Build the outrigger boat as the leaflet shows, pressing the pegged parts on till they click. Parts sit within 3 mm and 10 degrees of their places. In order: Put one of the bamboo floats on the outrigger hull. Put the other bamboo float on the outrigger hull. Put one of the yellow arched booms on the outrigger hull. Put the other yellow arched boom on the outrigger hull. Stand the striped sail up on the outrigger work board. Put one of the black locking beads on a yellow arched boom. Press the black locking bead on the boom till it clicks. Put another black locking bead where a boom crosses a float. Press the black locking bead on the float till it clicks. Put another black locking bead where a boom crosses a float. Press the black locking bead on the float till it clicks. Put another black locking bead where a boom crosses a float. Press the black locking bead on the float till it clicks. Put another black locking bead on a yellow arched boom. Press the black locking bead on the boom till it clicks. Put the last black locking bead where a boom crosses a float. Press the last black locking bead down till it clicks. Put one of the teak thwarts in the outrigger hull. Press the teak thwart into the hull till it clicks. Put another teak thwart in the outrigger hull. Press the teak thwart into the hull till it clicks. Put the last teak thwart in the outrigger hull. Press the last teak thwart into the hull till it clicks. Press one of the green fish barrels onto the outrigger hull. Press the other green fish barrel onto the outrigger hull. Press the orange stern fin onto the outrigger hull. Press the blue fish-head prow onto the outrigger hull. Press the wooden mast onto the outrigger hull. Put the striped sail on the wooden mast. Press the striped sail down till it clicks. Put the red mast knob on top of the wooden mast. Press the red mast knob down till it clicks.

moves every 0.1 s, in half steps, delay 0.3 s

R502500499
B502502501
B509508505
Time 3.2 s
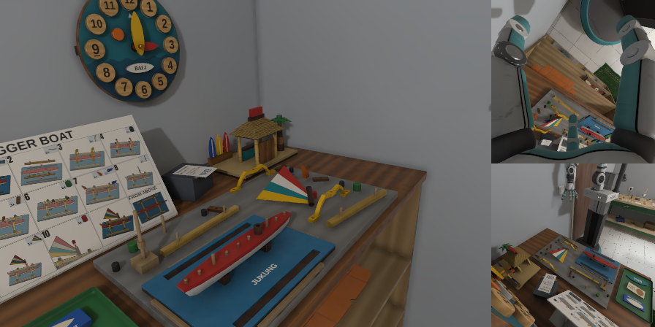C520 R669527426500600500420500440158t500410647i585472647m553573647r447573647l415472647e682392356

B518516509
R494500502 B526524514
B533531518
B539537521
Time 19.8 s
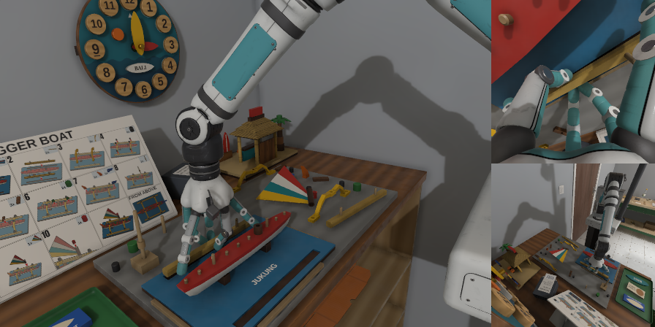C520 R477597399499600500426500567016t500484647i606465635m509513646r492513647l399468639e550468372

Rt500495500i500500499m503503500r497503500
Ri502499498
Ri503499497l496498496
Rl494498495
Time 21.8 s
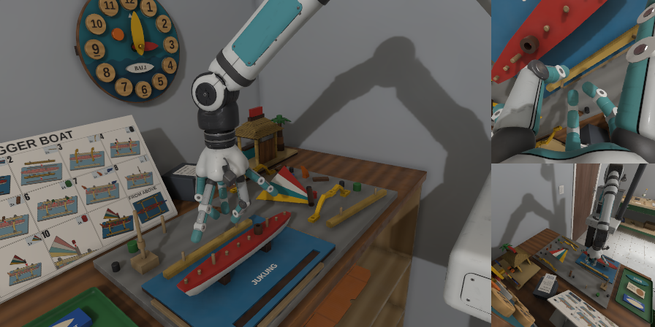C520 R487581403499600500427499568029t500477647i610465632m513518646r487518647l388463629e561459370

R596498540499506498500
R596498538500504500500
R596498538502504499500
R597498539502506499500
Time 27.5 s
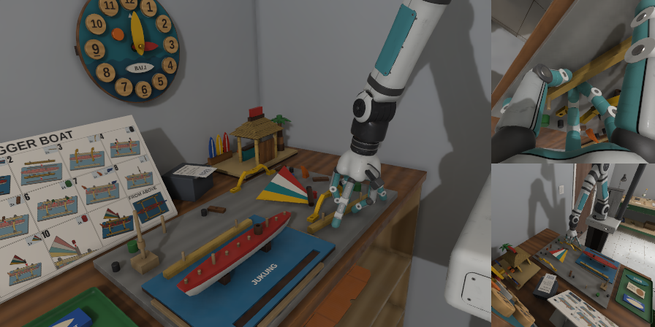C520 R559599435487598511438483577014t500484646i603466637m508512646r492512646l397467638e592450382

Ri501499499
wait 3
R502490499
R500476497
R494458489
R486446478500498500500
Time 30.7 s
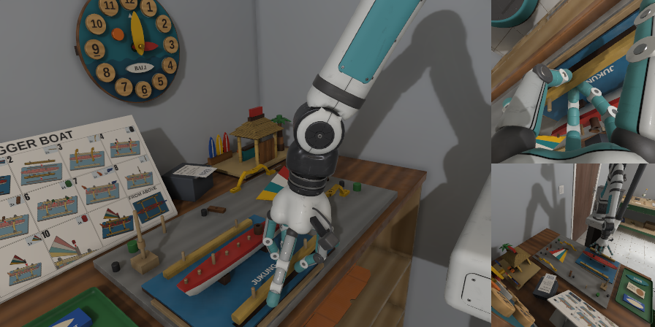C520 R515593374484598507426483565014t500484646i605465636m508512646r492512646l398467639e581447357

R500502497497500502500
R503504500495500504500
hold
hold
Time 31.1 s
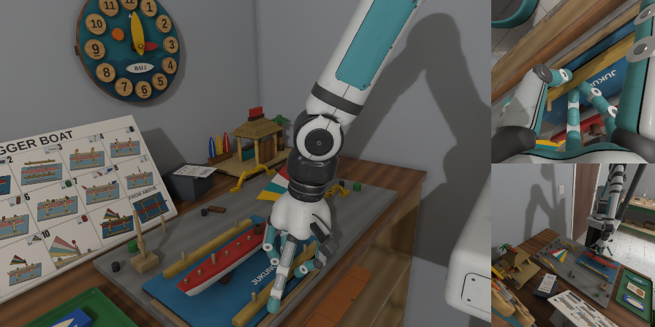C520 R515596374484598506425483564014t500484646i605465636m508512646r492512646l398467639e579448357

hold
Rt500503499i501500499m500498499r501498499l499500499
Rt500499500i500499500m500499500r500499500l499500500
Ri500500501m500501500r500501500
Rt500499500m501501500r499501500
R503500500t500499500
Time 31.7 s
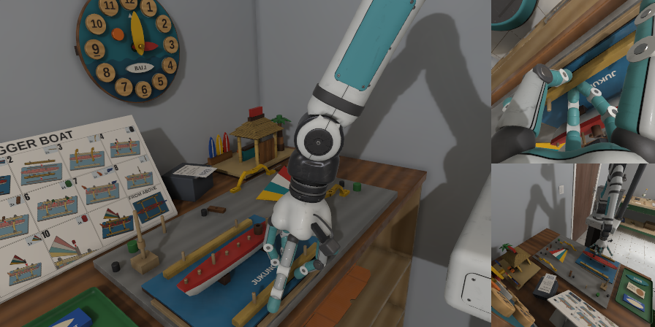C520 R515596374482598505426484565014t500484646i605465636m508512646r492512646l399467639e578448358

Rt500498500i501500500m501501500r499501500l501500501
Rt500495500m502503500r498503500
Rt500494500
Rr498502500l500499500
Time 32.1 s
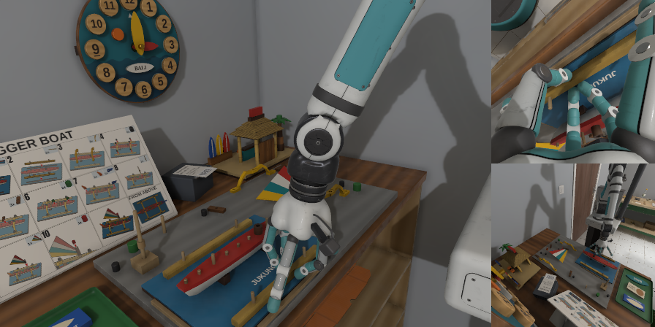C520 R515596374482598505426484565016t500483646i604466636m508513646r491513646l398467638e578448358

Rt500496501m501501500l499500500
hold
hold
R503496500t500495502i503499497m502502500r498502500l494498495
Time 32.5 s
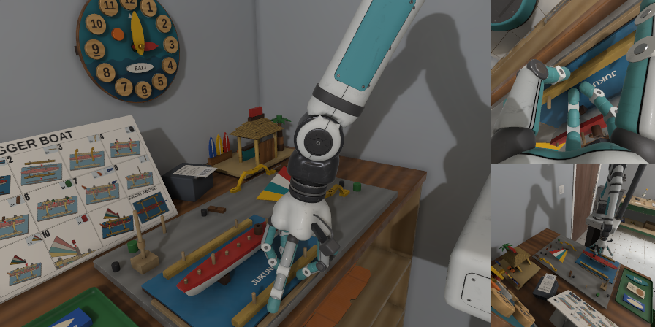C520 R515596374482598505426484565023t500479645i605465636m510516646r489516646l399467639e578448358

R503488500t500494502i505499495m503502500l491497493
R501468502t500495502i506498495m503502501l491497493
R502448503t500501500i505499496l493498494
R511430522499500498500t500503500i503499497
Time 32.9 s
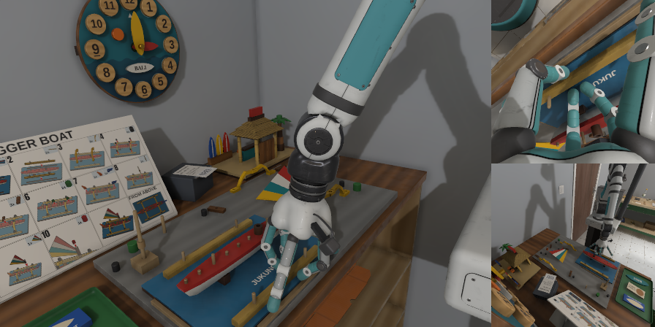C520 R515596374483598505426484565027t500476646i606465635m511517646r488517646l396466637e579448358

R523426543498500494500i501500499r499501500
R533450570497502492500i502500498l498499498
R543480590498502491500i503499498
R546496601498500491500i504499496
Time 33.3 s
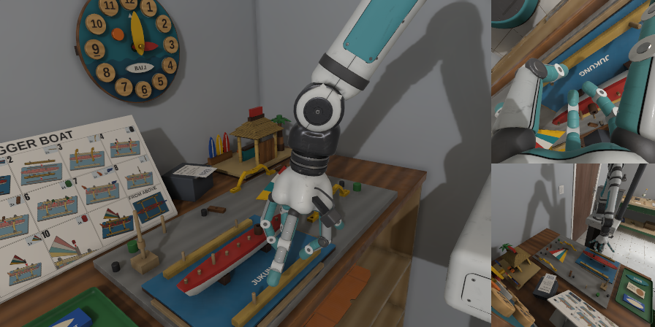C520 R516584377483599504425485565030t500476647i611464631m513518647r487518646l389464631e588445356

R547500602498500491500i502499498
R549500601498502491500
R549500601500502490500
R549500601500500490500
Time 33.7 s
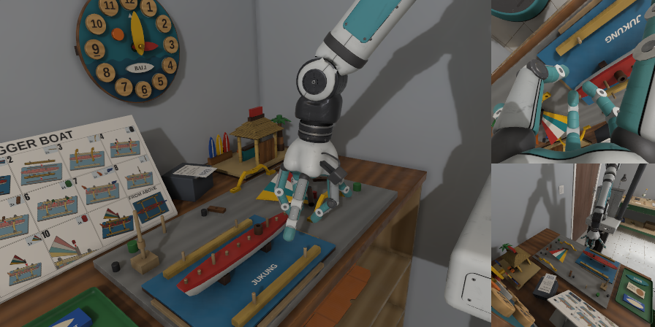C520 R525579396489599502425491565030t500476647i612464629m513518647r486519646l388463630e594444358

R547500602500500493500
R548502599500500493500
R544506592500500493500
R533516567501500494500
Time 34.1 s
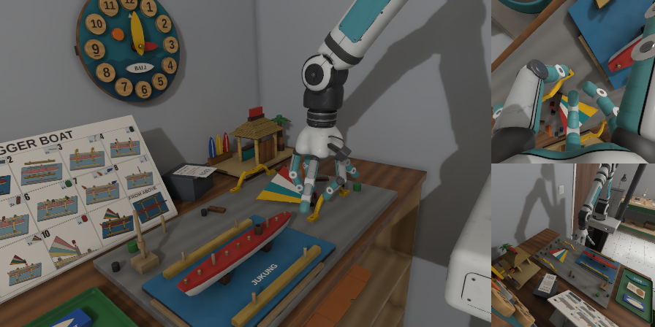C520 R536579418496600500425497566030t500476647i613463629m513518647r486519646l388463630e592445366

R521522542
R510514520
R505504506
hold
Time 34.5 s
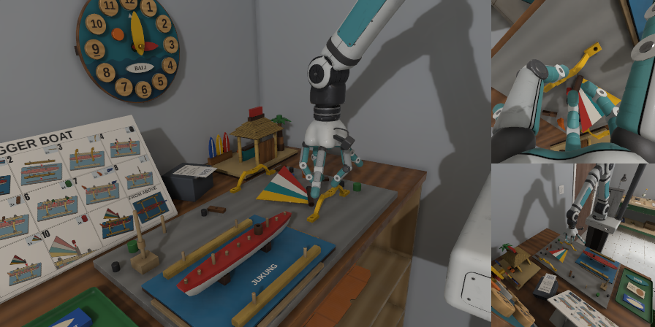C520 R544581435499600499425500566030t500476647i613463629m513518647r486519646l388463630e589448376

hold
R500518500502502499500
R498538501
R498542501
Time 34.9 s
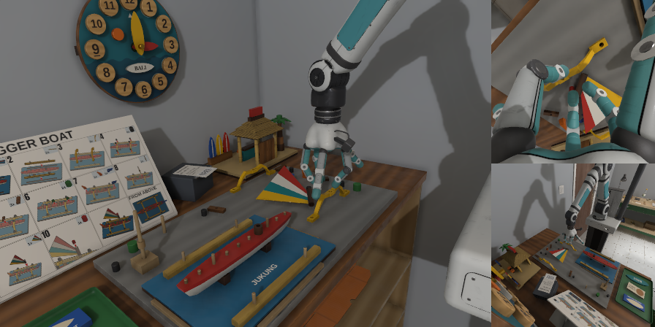C520 R545583437500600500425500566030t500476647i613463629m513518647r486519646l388463630e589449378

R500534500
R502518499
hold
hold
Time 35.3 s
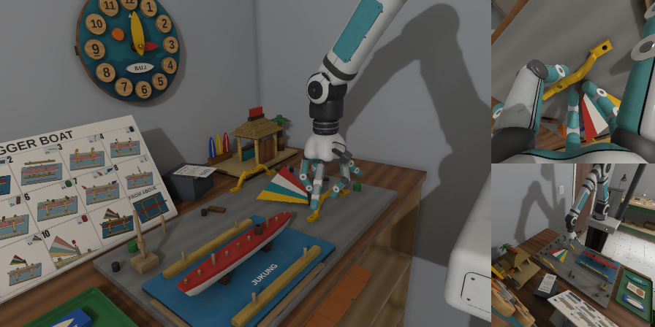C520 R544590437500600500426500567030t500476647i613463629m513518647r486519646l388463630e585452382

Rt500503500m499499500r501499500
Rt500506500m497496500r503496500
hold
Rt500506500m497496500r503496500
Rt500506500m497496500r503496500
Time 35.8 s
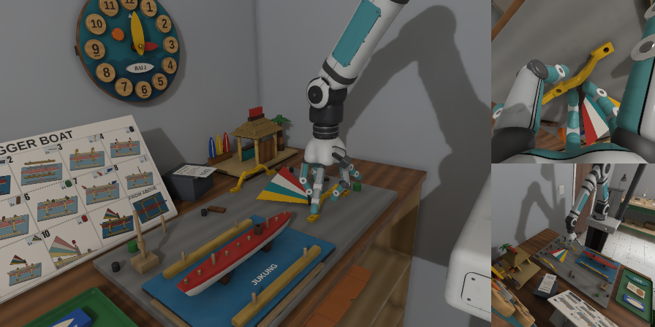C520 R544592437500600500426500567030t500477647i613463629m513518647r486519646l388463630e584452383

Rt500506500m497496500r503496500
Rt500506499m496495499r503496500
Rt500506500m496495500r503496500
Rt500501500m499499500r503496500
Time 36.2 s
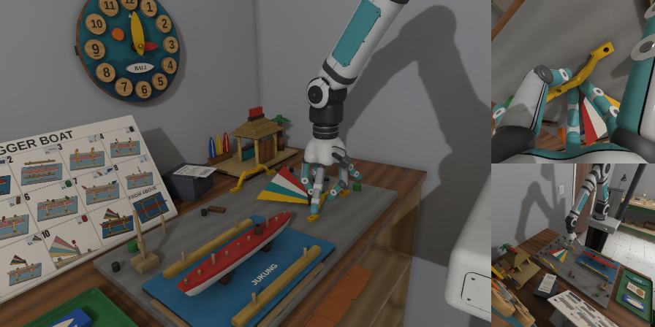C520 R544592437500600500426500567018t500484647i613463629m510514647r490514647l388463630e584452383

Rt500504498m498497498r501498499
Rt500510493i498501502m496492494r504494495l502501502
Rt500516490i494502505m493489492r507490492l505502505
Rt500516490i493502506m492488492r507489492l508503507
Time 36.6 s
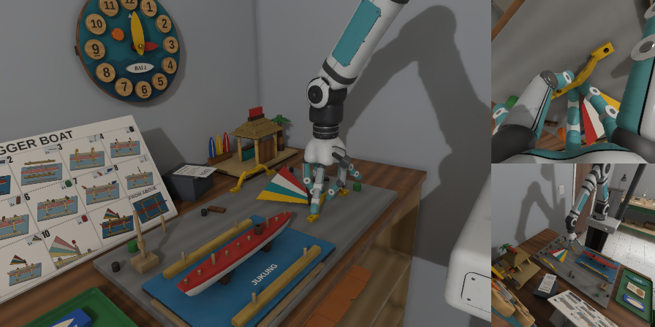C520 R544592437500600500426500567010t500488648i613463629m507511648r492511648l388463630e584452383

R502488499i494502505l507503506
R502476499500502500500i494502505m493488492l506502505
R502456499500514500500i494502505l506502505
R498438497500528500500i494502504l506502504
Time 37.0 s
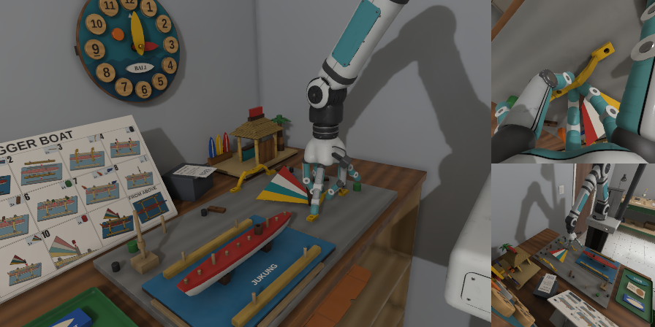C520 R544592437500600500426500567008t500490647i608465633m507510646r493511646l392465633e584452383

R481432482500544500500i495502504l503501502
R463438468498556501500i497501502m494488492l502500501
R449462456500560500500i496501502l503501502
R443484451500562500500i499500500
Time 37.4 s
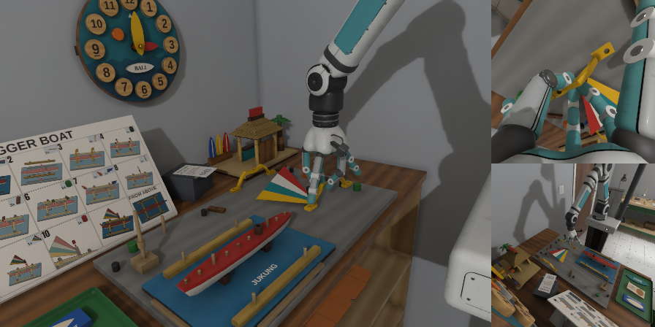C520 R544583437500600500433500574007t500490647i602467639m506510646r493510646l399467639e588449378

R441496452500562500500
R442500453500562503500
R444500452500562503500
R444498449498562501500
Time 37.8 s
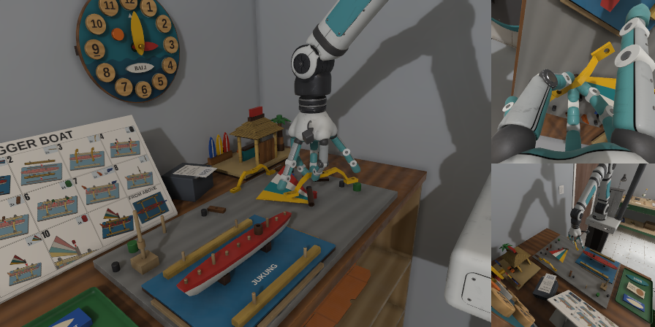C520 R533574428501600500472500596007t500490647i595469643m507510646r493510646l403468641e588447371

R441498449498562501500
R437498447500562500500
R435500444500560500500
R436504445500554503500
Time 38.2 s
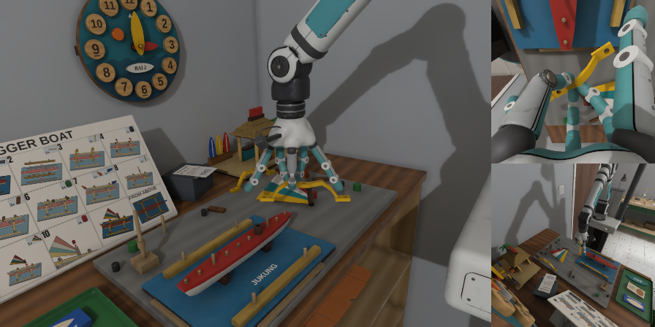C520 R520574417500600500518500598007t500490647i594469644m507510646r493510646l404469642e584448369

R453512458500538503500
R472518473498522501500
R489512488498510501500m495487492r505489493
R499504498
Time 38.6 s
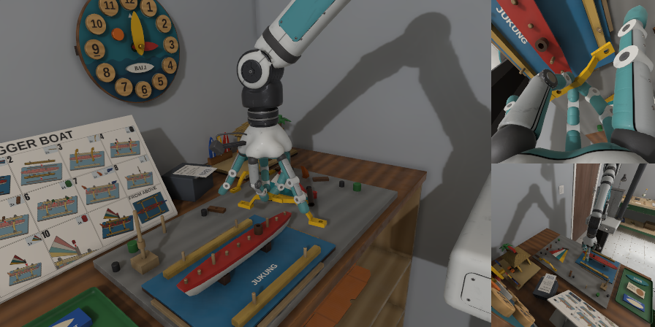C520 R505575405501600500559499581007t500490647i594469644m507510646r493510646l404469642e577450368

hold
hold
hold
hold
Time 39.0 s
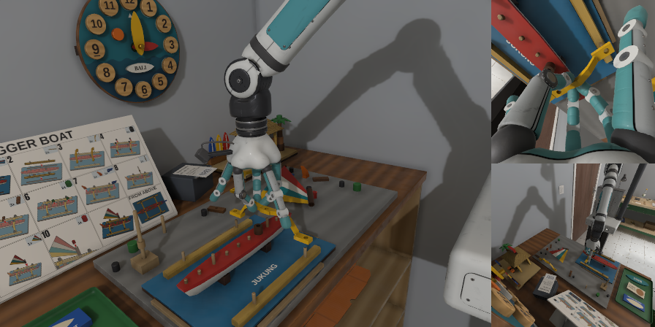C520 R501578402500600500567500574007t500490647i594469644m507510646r493510646l404469642e573452368

hold
hold
R504498499
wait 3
R503502500
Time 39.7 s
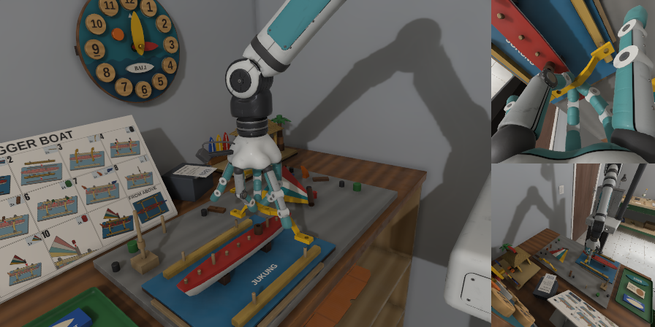C520 R501578402500600500567500574007t500490647i594469644m507510646r493510646l404469642e573452368

R503510500500502503500
R503514500498502504500
R503514500
R502516499
R502518499
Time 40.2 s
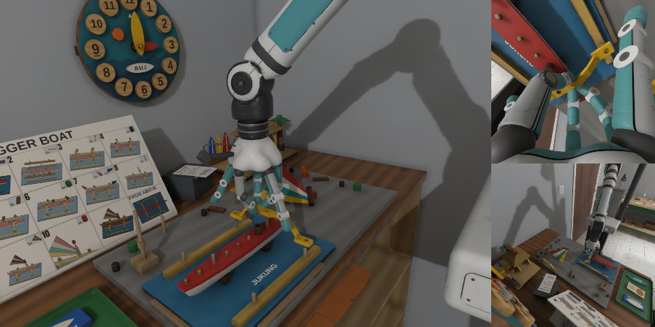C520 R501580402499600499567501574007t500490647i594469644m507510646r493510646l404469642e573452368

R503518500
R503516500t500516490m495487493r504489494
R503510500
hold
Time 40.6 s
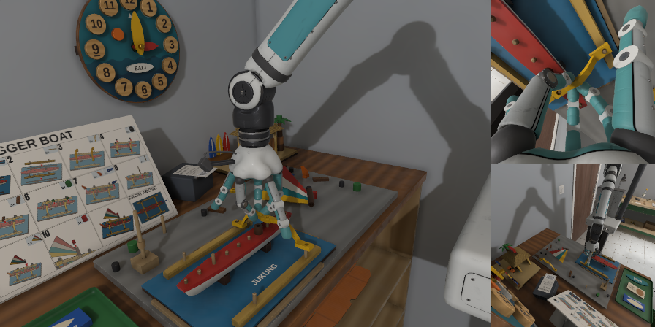C520 R501584402498600499567502574007t500489647i594469644m507510646r493510646l404469642e571453369

hold
Rt500508495i503499498m498493496r502494497
Rt500501500i501500500m500500499r500499500
Rt500499500m500501500r500501500
Rm500501500r499501500
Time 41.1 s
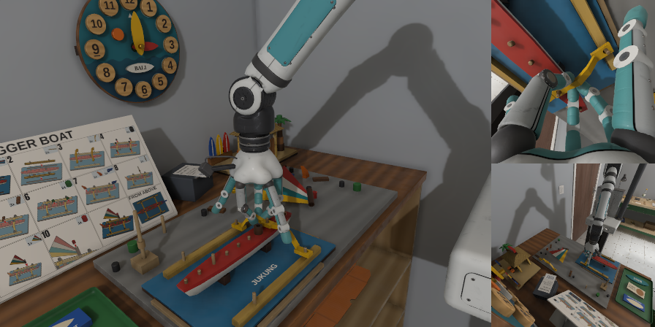C520 R501585402498600499567502574007t500490647i594469644m507510647r493510646l404469642e570454370

Rt500500499m501501500r499501500
Rt500499499m501501500r498502500l499500499
R503498500t500495499i505498497m503504500r496505501l495498497
Rt500493499i510497493m503504500r494507501l490497493
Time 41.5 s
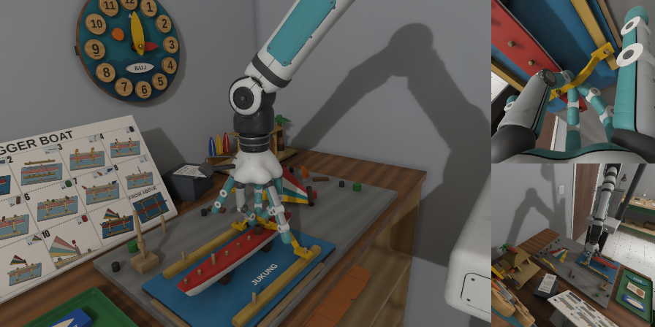C520 R501585402498600499567502574010t500487648i594469644m507511647r493511646l404469642e570454370

Rt500495500i512496491r494508501l490497493
Rt500498500i508497494r494507501
Ri507498494
Ri507498494r497504502l496498496
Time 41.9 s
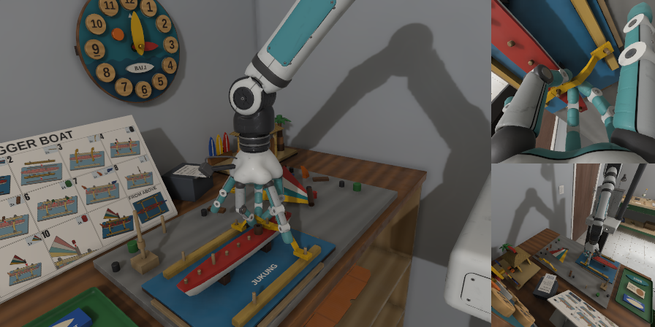C520 R501585402498600499567502574018t500483646i598468641m510514646r490514646l399467639e570454370

Ri504499496l496498496
Rr499502502
Ri503499497l493498494
R503498500t500496500m503503500r497505501
